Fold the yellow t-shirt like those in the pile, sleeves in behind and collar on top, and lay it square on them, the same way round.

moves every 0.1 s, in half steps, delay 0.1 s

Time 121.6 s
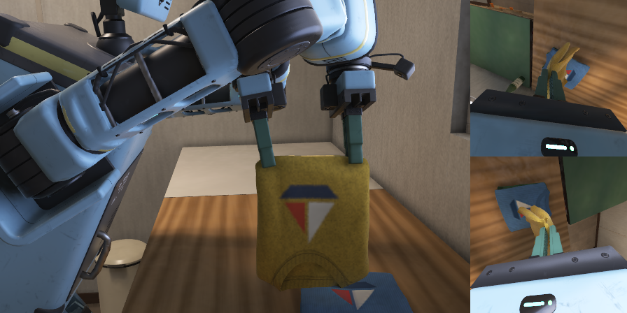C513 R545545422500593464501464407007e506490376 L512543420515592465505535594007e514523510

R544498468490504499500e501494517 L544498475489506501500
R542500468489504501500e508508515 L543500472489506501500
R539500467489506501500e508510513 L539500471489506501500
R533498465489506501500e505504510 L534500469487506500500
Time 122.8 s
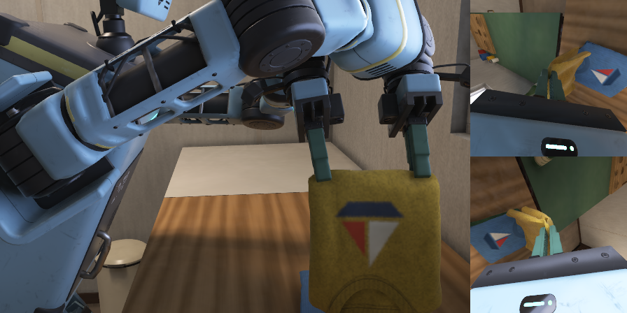C513 R560545401496582443493443418007e507491378 L527544401508581442515557581006e513531503

R498518470489500501500 L496518467487500500500
R496516473491500501500 L497516472489502501500
R497514478491500501500 L497512476492502499500
R499510483494500500500 L497508482494500500500
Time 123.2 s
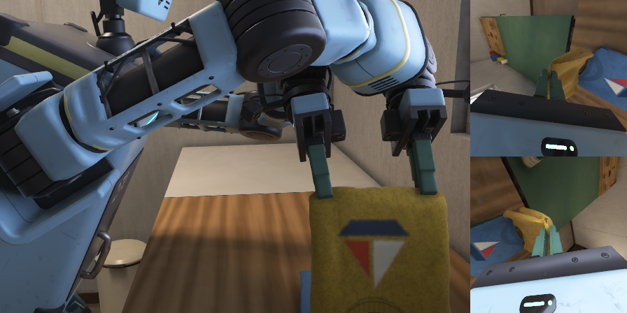C513 R559549394495577436494436424007e507493376 L527548394507576435516564575006e512537500

R500508487496500501500 L497508489496500501500
R498504493 L500504494
hold
R500498500
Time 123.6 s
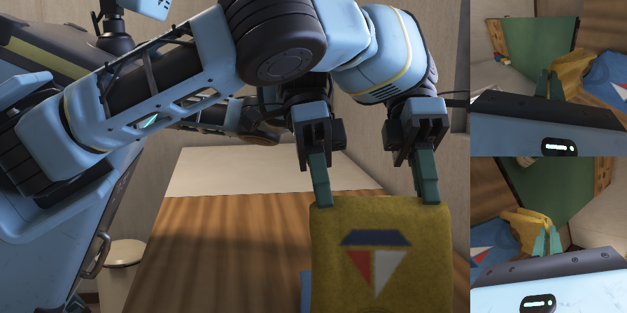C513 R559551391495574433494433426007e508494375 L526550391506574432517566573006e511539499

hold
L500500500
hold
hold
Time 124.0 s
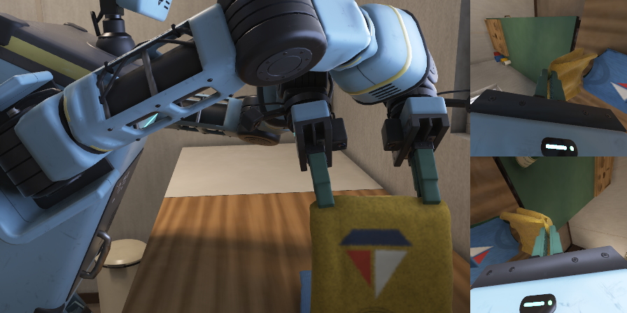C513 R559550391495574433494433426007e508494375 L526550391506573432517566573006e511539499

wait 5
R498506499 L498506499
R496512499 L496512499
R494518498 L494518498
R494522500 L492522499
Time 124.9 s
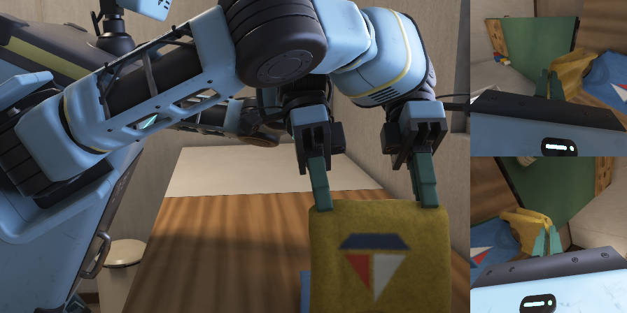C513 R558552390495574433494433426007e508494374 L526551391506573432517566573006e511539499

R494524500 L492524499e500514506
R496524501 L493524502e501510509
R499520510 L497522509
R502516520503500499500 L502516520
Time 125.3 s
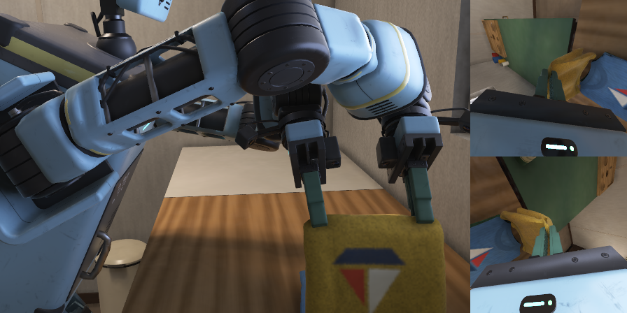C513 R557558391495574433494433426007e509497374 L524557391507574433517566573006e511543501

R504514533 L504514533502500501500
R503512541 L503512541
R502512543502500501500 L503512541502500501500
R504512539 L504512539502500501500
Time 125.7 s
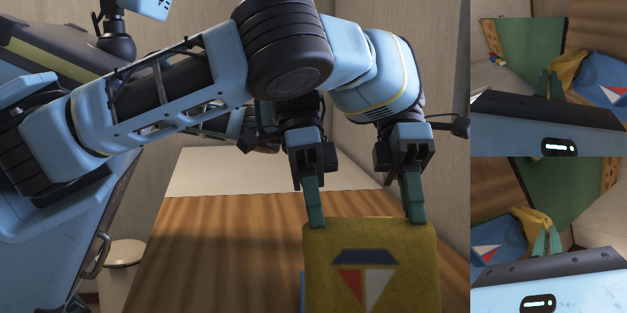C513 R558561399495575435494434425007e511499380 L525560399507574433516565574006e512546508

R504512537503500499500e508506532 L502512537502500501500
R504514537504500499500e507506530 L503514535504500501500
R503512535e508508528 L503514535
R504514533 L503514535503500499500
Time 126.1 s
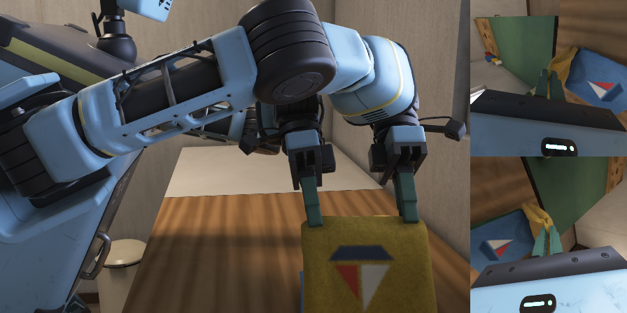C513 R559563407495577436494436423007e513500386 L526563407506576435516564575006e513548515

R504516533503500499500 L504516533503500499500
R504518533504500499500 L504518533
R504520531 L504520531504500501500
R505522529 L504522531
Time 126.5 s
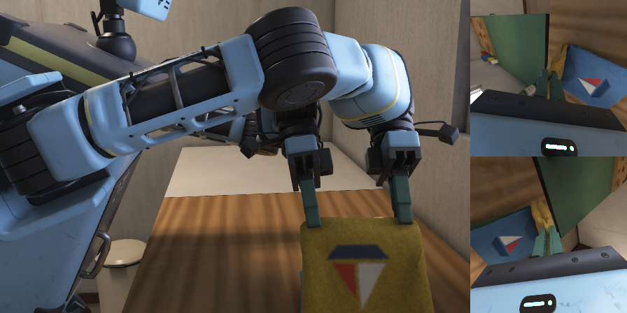C513 R560567414495578438493438422007e514504392 L527567414507577436516562577006e512550522

R505524529503500499500 L503524528503500499500
R505524529 L503526528503500499500e498506531
R503524528503500499500 L503526528e497506528
R503526528 L505524529502500501500
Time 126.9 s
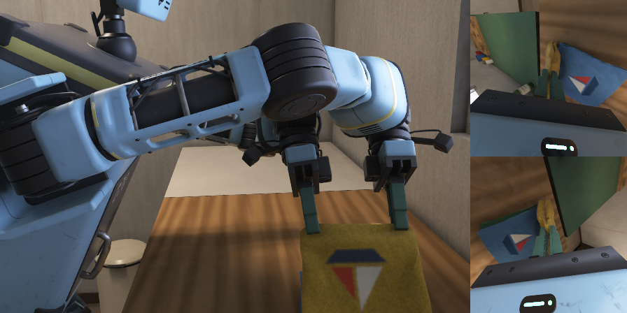C513 R560572420495579439493439421007e515507396 L527572420507578438516561578006e512552526

R505526529502500501500 L504526527502500501500
R504528527504500501500 L502528526504498499500
R504526527504498499500 L502526526
R502526526 L502526526504500499500
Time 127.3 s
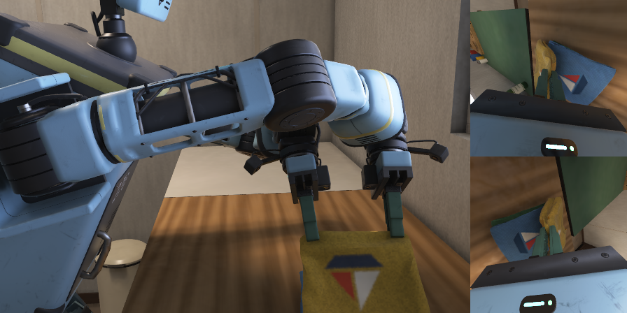C513 R561578426495580441493440420007e516512401 L528577426508579439516559579006e510555532

R502526526503500499500 L502528526
R504526525504500499500 L504528527502500501500
R504528527504500499500 L502528526502500501500
R503528524 L502526526504500499500
